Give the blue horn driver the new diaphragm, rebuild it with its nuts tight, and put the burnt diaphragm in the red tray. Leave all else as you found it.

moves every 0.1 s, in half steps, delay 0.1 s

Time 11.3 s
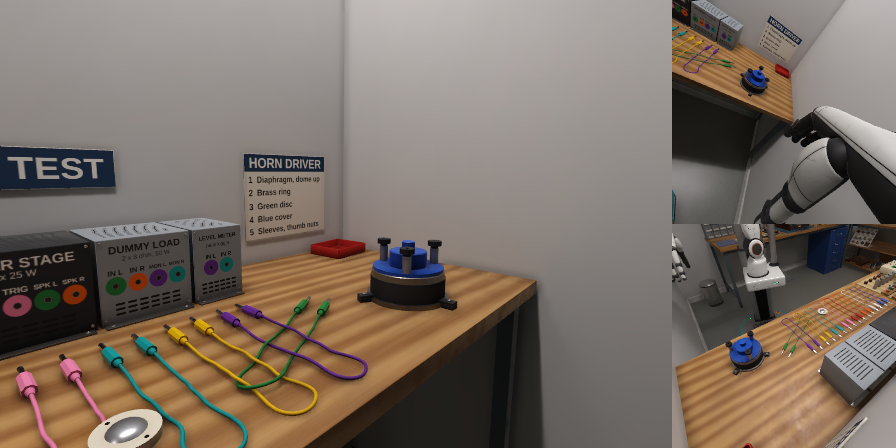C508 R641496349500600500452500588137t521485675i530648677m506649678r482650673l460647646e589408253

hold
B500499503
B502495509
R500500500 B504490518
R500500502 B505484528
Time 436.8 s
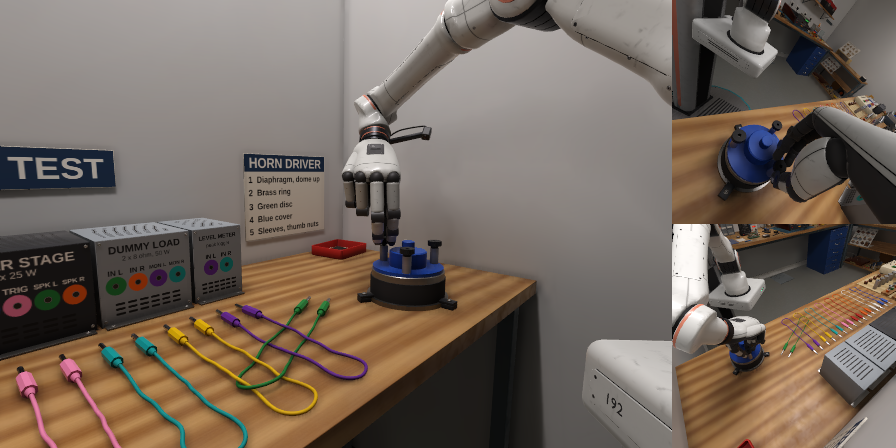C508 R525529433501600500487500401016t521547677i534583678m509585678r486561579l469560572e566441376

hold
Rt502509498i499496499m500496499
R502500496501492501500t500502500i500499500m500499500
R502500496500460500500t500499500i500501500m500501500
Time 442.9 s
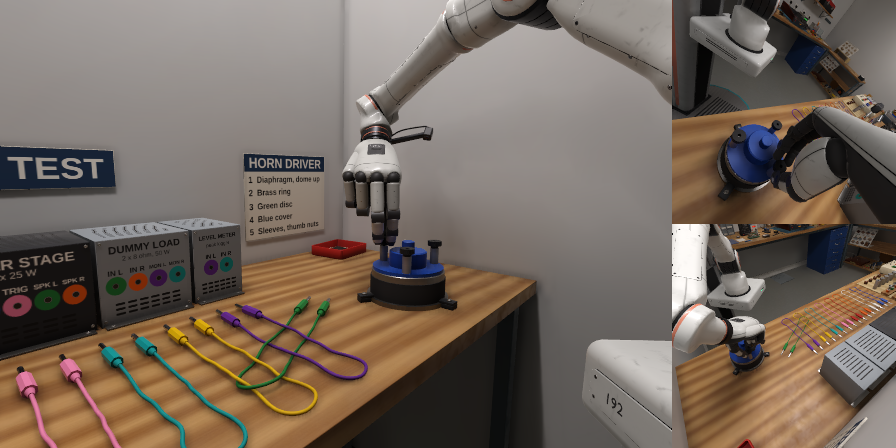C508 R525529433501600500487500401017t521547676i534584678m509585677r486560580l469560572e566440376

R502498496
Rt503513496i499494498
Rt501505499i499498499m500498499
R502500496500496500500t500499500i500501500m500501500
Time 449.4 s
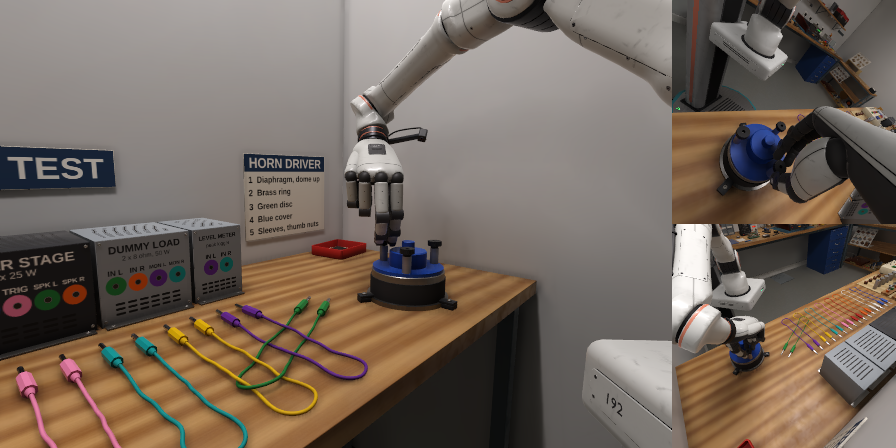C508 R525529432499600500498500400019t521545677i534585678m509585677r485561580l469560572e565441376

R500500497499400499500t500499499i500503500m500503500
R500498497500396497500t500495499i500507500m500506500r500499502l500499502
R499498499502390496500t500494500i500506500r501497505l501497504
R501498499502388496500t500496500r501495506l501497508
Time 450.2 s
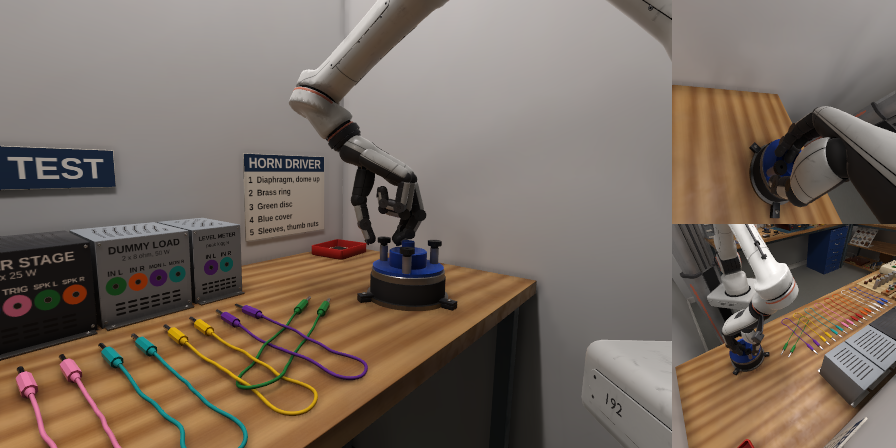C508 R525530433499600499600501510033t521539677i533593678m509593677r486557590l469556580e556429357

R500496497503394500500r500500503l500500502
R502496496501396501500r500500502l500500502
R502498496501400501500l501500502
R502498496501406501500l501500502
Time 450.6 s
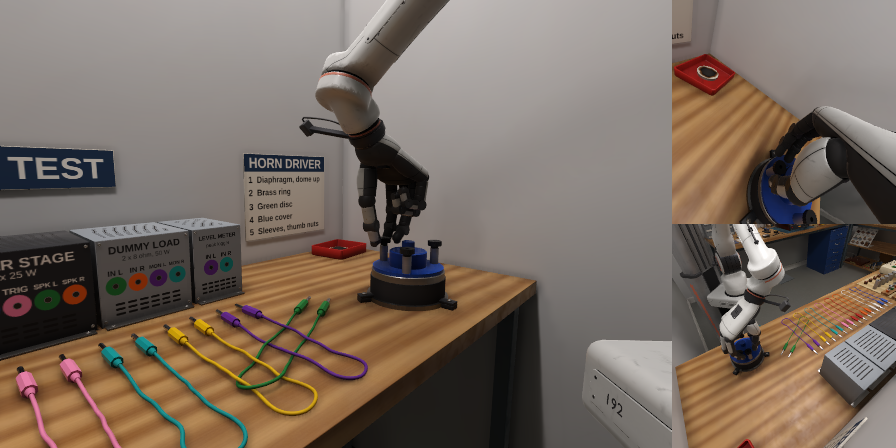C508 R525530433501600499562501579033t522540677i533593678m509594678r486557593l469556583e568416341

R502498496501414501500l501499501
R500496497501418501500
R500496497501434504500
R501496499501464504500
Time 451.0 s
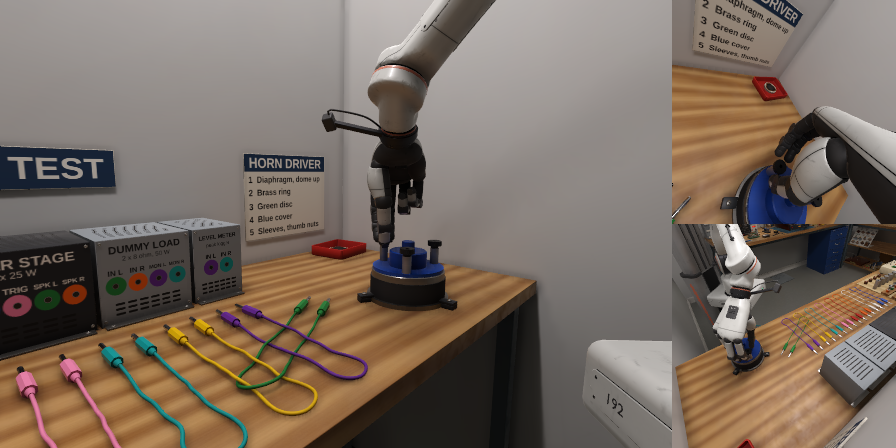C508 R525530432502600499503501600033t522540677i533593678m509594678r486557594l470555584e581411332

hold
R501500499501500501500
hold
hold
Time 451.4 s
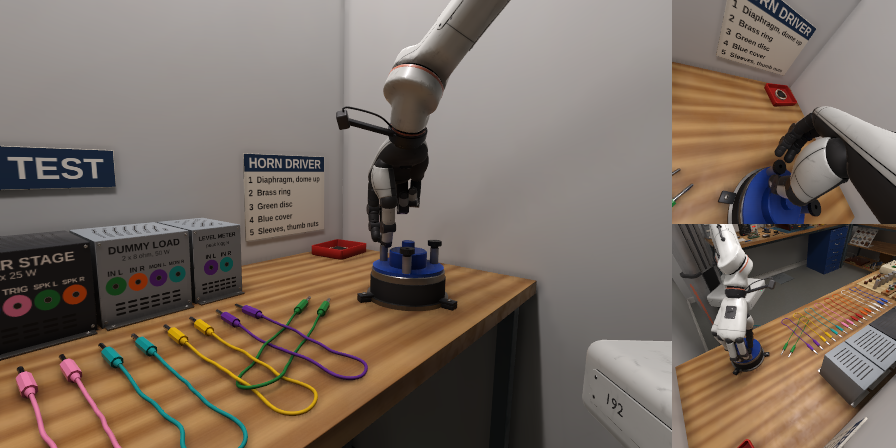C508 R525529432500600500494500600033t522540677i533593678m509594678r486557594l470555584e583410330

Rt500506500i500496500m500496500
Ri500490500m500491500
Rt500506500i500495500m500490500
Rt500502500i500494500m500495500
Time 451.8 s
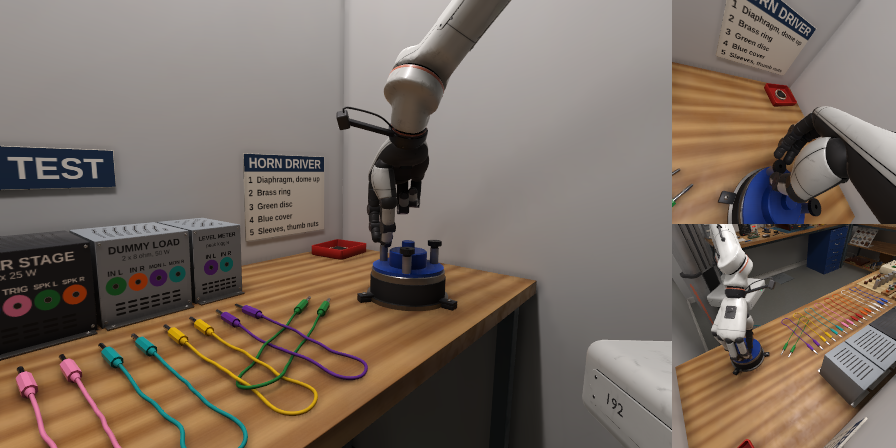C508 R525530432500600500494500600022t522544677i533587678m509587678r486557594l470555584e583410330

Rt500504499i500498500m500501500
Rt500509497i500496498m500499498r500500497l500501498
Rt501514496i499495498m499496498r500500496l501500496
Rt501511497i499496498r500500496l501501496
Ri499495499r500500496l501501496
R500496500500498500500r500500496l501501496
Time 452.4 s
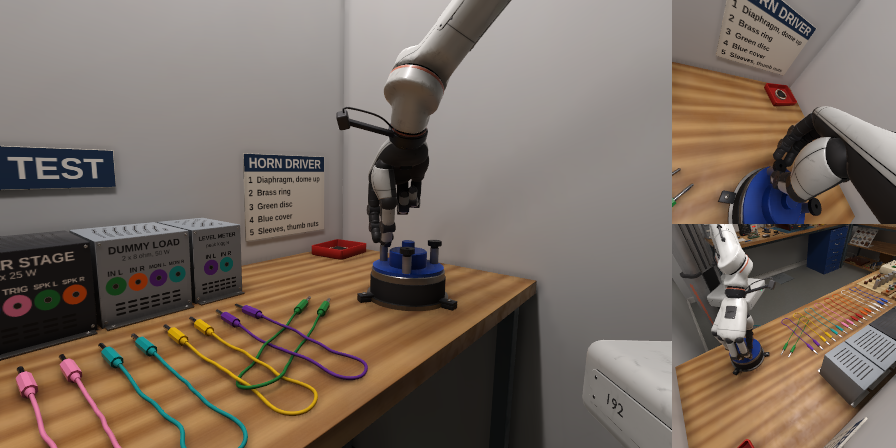C508 R525530432500600500494500600018t522546677i534585678m509586677r486557590l470556581e583410330

Ri499496499r500501496l500501497
R500498500r499501496l500501497
R500498500500514500500r499501496l500501497
R500498500500548500500
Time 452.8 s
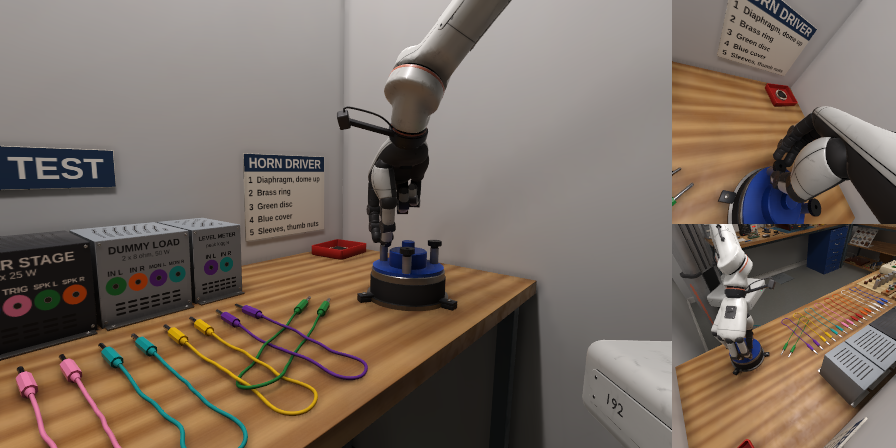C508 R525530432500600500493500600018t522546677i533585678m508585677r486557585l470557577e583410330

R500498500500574500500t501512496i499495498r500501497l500501497
R500498500501586499500t501514496i499494498m500496498r500502498
R500498500500594497500i499493498m500495498r500502498
R501498501500598497500t502514496r499502499
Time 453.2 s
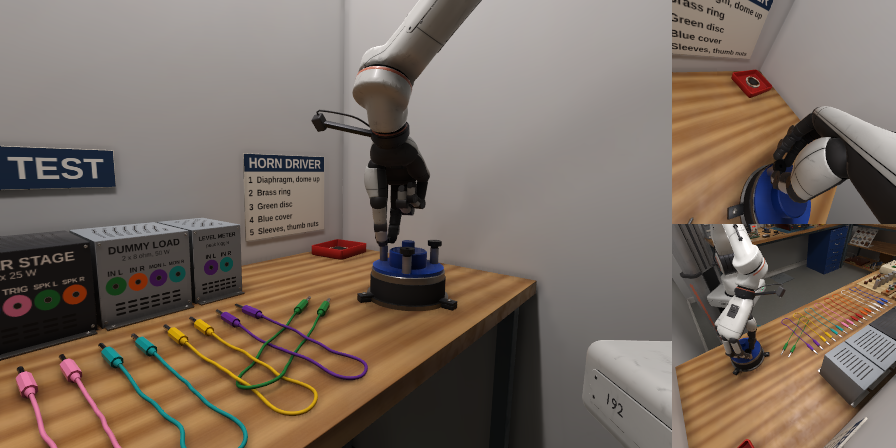C508 R525530432499600500540500592017t521546676i533585678m508585677r486559581l469559573e576412334

R501498501500602497500i499494498r499502499
R503498500499604499500
R503498500499608499500
R504498499499612499500
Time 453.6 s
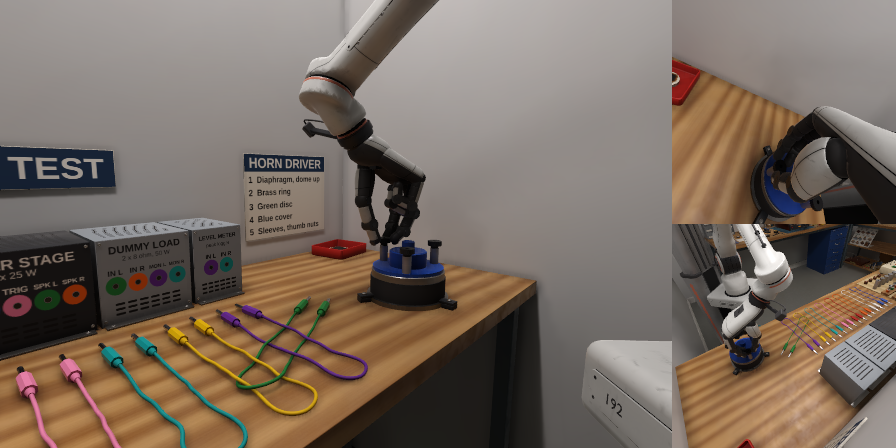C508 R525530432499600501592500539017t520546676i534584678m508585677r485561580l469559572e562421347

R504498499497608500500
R504498499497610500500
R503498497497612500500
R503498497499608501500
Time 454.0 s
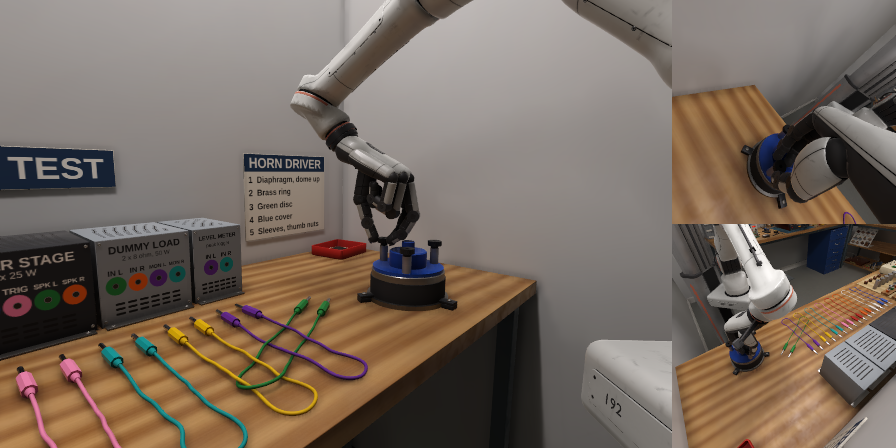C508 R525529433500600501590500457017t520546676i534584678m508585677r485561580l469559572e554436364

R503498497499610501500
R503498497500606503500
R504498496500600503500
R503498494500592503500
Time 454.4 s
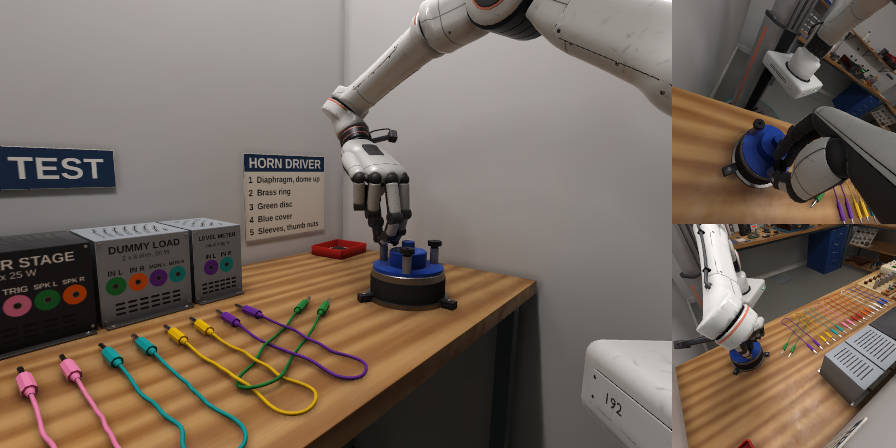C508 R525530433501600501531500405017t521547676i534585678m508585677r485561580l469559572e559444375

R502496496498562504500
R502496496498526504500
Rt504514496
hold
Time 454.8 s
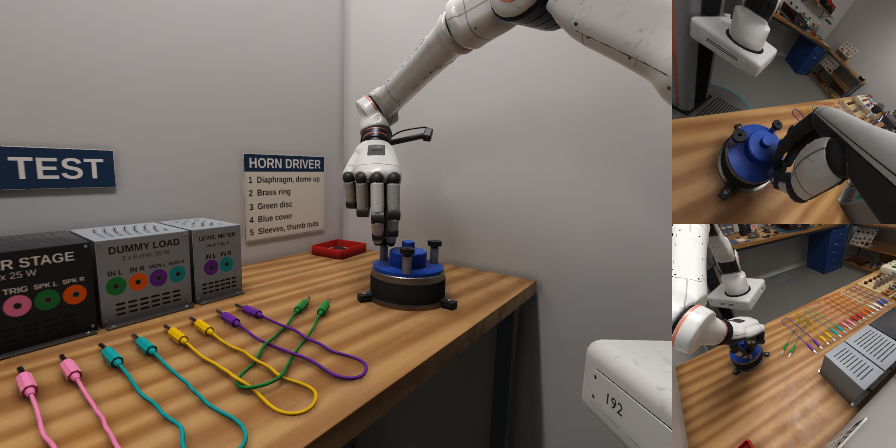C508 R525530433501600500486500401017t520547676i534584678m508585677r485561580l469559572e566441376

Rt503512497m500496498
Rt501505498i499498499m500498499
R502498496500496500500t499500500i500501500m500501500
R502498496500468500500t499499500i500501500
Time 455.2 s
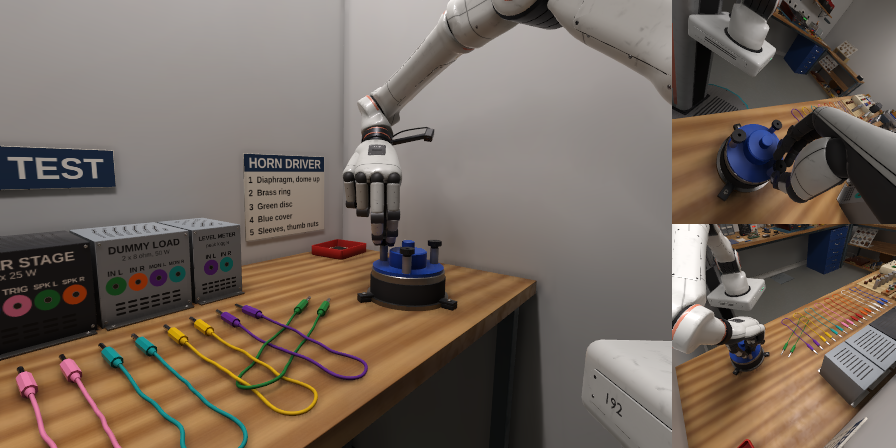C508 R525530433500600500486500401018t521546676i534585678m508585677r485561580l469559572e566440376

R500498497500432500500t500499500i500502500m500502500
R499500499500412500500t500499500i500503500m500503500
R499500499499402499500t500496500i500505500m500505500r500500501l500500501
R500500497500394497500i500505500m500505500r500500504l500499502
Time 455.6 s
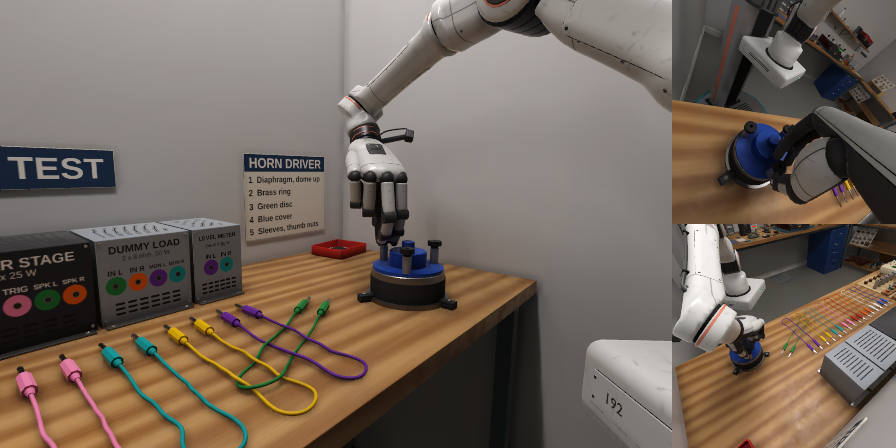C508 R525529433499600500528501404022t521544677i533587678m508587677r485561580l469559572e560443375

R500500497500392497500r500499506l501497507
R500498497500390497500t501499500i500502501m500502501r501495507l501498504
R501496499501390499500m501502501r500496506l501498507
R503498497501390499500i500501500r500499506l501499506
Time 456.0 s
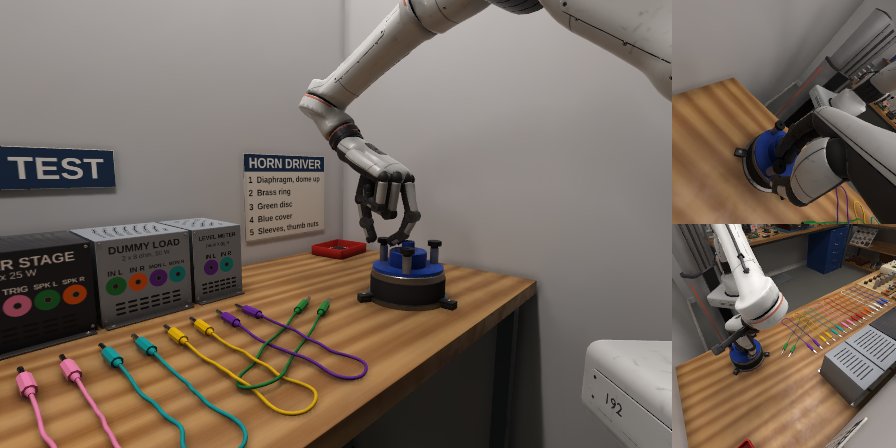C508 R525530432499600499589501455030t521540677i534592678m508590677r486559586l469556578e554437365

R503498497501390499500r500501505
R500496497503390500500r500500503
R500496497503394500500r500500502l500500501
R500496497503396500500
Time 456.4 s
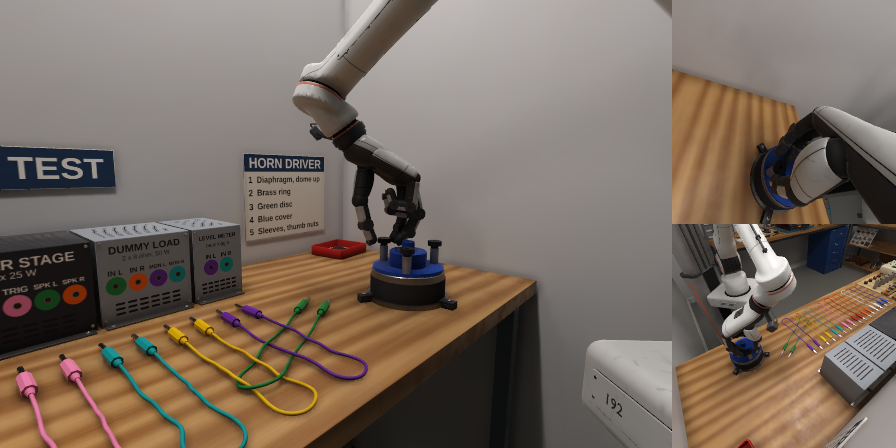C508 R525530433500600499596501527032t521540677i534593678m509593678r486557593l470555584e561423349

R502496496503400500500
R502498496501406501500
R502498496501412501500
R502498496501418501500
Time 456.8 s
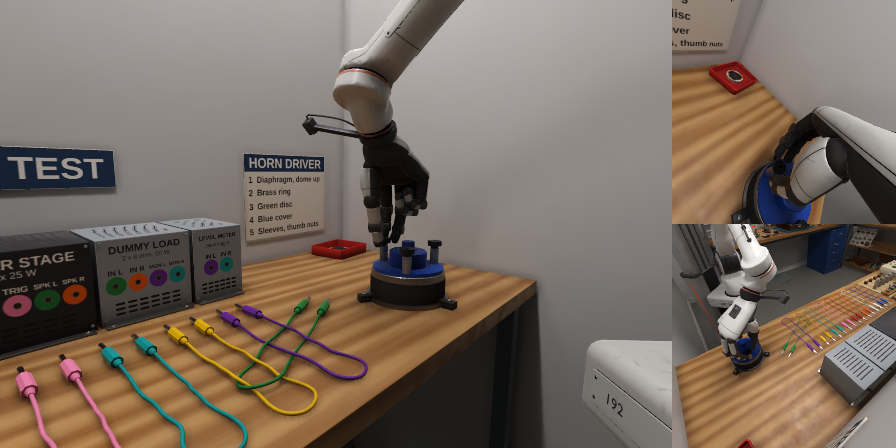C508 R525530433501600499542500591032t521540677i534593678m509593678r486557594l469555584e575413336

R500498497500428503500
R501498499501458504500
R501496499501486504500
hold
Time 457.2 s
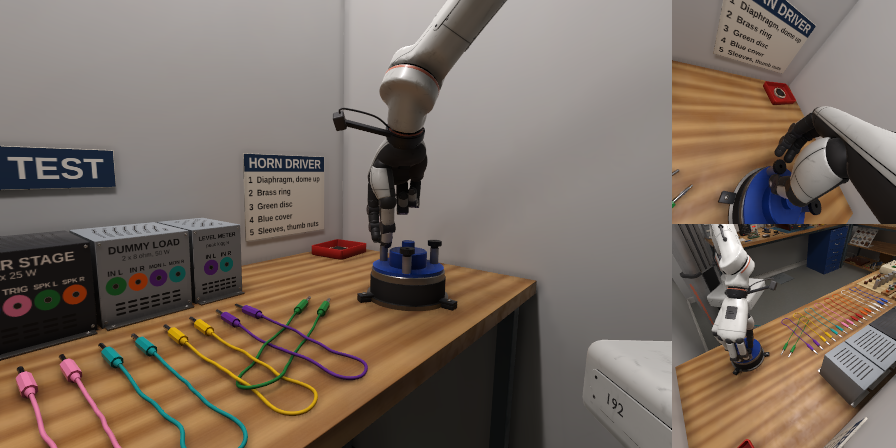C508 R525530432501600500494500600032t521540677i534593678m509593678r486557594l469555584e583410330

hold
Rt500503500i500497500m500496500
Rt500505500i500492500m500495500
Rt500505500i500494500m500494500
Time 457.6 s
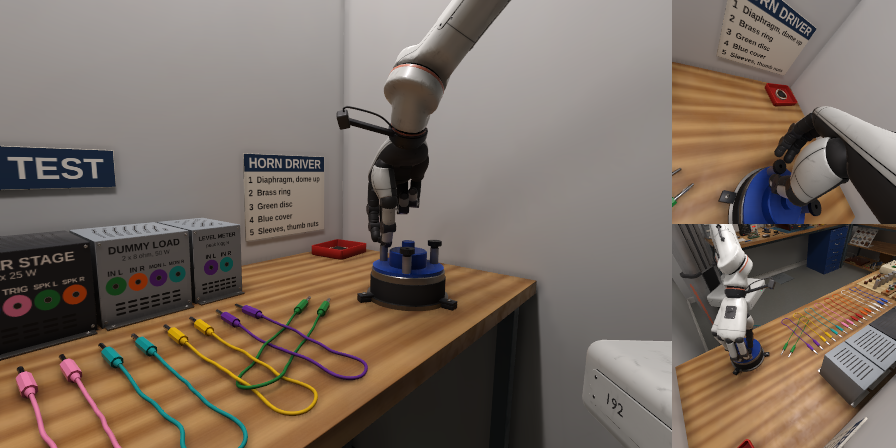C508 R525530432500600500493500600029t522542677i534591678m509591678r486557594l469555584e583410330

Rt500504500i500495500m500494500
Rt500504500i500496500m500495500
Rt500501500i500499500m500499500l501500500
Rt500506498i499498499m499497498r500500498l501500499
Rt501512496i499496498m499495497r500500496l501501496
Rt501515496i499494498m499493497r500500496
